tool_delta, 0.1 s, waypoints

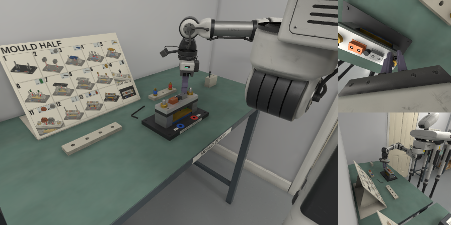R 70 320 723, -1 100 -1, 2 1 100, 14. Base. Camera 418, 2 51 86, 100 -4 0

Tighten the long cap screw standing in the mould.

R500501500500500501486 B500500500
